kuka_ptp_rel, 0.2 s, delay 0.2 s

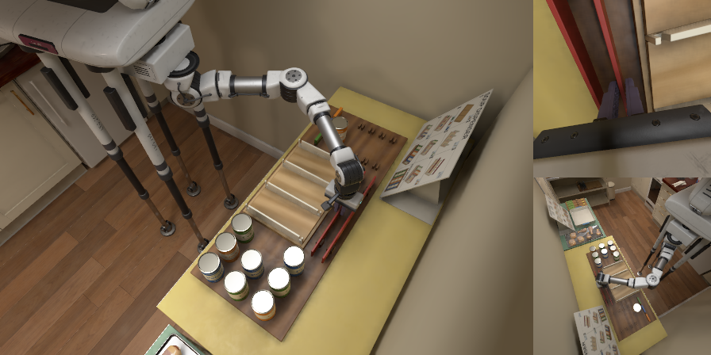R joints -27 92 98 75 86 83 53, 843 -104 50, 0 0 -100, -98 19 0, 12. Torso joints 678. Base. Camera 905 -682 1093, -28 48 -83, 91 42 -6

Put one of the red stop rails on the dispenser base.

PTP_REL {A1 -0.14, A2 0.80, A3 -0.57, A4 0.25, A5 -0.58, A6 0.72, A7 -0.07}
GRIP(0.2)
